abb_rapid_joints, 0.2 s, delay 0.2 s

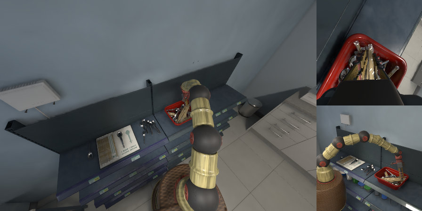R joints 17 47 25 55 -23 50 38, 750 -303 99, 0 -32 -95, -65 -72 24, 21. Torso joints 447. Base. Camera 58 173 957, 65 -13 -75, -20 -98 0
MoveAbsJ [16.7,47.2,24.6,55.1,-23.3,50.0,38.1], vmax, fine, tool0;
g_MoveTo 21.3;
Set_torso [447.5];
Set_base [0.0,0.0,0.0];

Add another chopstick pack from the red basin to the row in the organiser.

MoveAbsJ [16.7,47.0,24.7,55.2,-23.5,49.8,38.3], vmax, fine, tool0;
g_MoveTo 0.4;
Set_base [0.0,-0.2,0.0];
